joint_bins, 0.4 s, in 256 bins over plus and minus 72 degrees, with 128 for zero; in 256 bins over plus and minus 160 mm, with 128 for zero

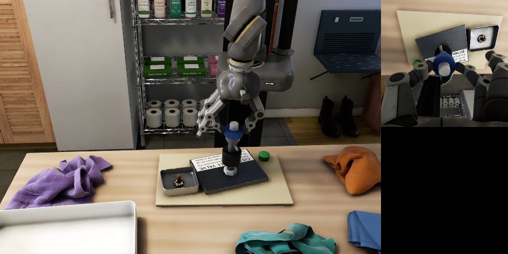R joints 2 17 -2 105 -20 68 61, 568 -37 189, 1 -3 -100, 13 -99 3, 44, tips 0 -36 175, 30 94 176, 0 32 178, -30 95 176. Torso joints 694. Camera 1445 -56 749, -83 -10 -54, -12 99 1

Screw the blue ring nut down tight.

117 129 115 127 132 131 203 49 128 128 128 128 128 128 128 128 128 128 128 128 128
